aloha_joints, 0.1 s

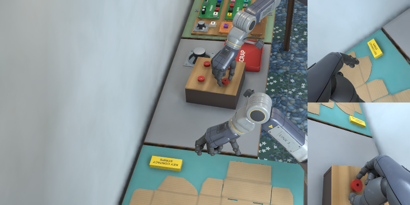R joints 40 84 -91 98 78 -54 10, 505 -61 98, 0 -1 -100, 65 76 0, 20, tips 15 22 124, 15 71 125, 7 43 74, -10 40 66, -22 39 59. L joints 61 56 -44 102 47 -98 8, 501 358 163, 0 0 -100, -100 0 0, 96, tips 15 12 123, 23 -106 124, 6 -106 125, -10 -40 66, -21 -39 60. Torso joints 513. Base. Camera 424 1342 1288, 19 -71 -67, -98 -17 -10
[1.061, 0.975, -0.764, 1.777, 0.819, -1.707, 0.135, 1.00, 0.015, 0.012, 0.123, 0.023, -0.106, 0.124, 0.006, -0.106, 0.125, -0.010, -0.040, 0.066, -0.021, -0.039, 0.060, 0.705, 1.473, -1.582, 1.708, 1.357, -0.939, 0.179, 0.21, 0.015, 0.022, 0.124, 0.015, 0.071, 0.125, 0.007, 0.043, 0.074, -0.010, 0.040, 0.066, -0.022, 0.039, 0.059, 0.513, 0.000, 0.000, 0.000]

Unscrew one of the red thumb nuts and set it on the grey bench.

[1.061, 0.976, -0.764, 1.776, 0.819, -1.706, 0.135, 1.00, 0.015, 0.012, 0.123, 0.023, -0.106, 0.124, 0.006, -0.106, 0.125, -0.010, -0.040, 0.067, -0.022, -0.039, 0.060, 0.659, 1.498, -1.610, 1.797, 1.070, -1.046, 0.737, 0.21, 0.016, 0.022, 0.124, 0.015, 0.071, 0.125, 0.007, 0.043, 0.074, -0.010, 0.040, 0.066, -0.021, 0.039, 0.059, 0.513, 0.000, 0.000, 0.000]
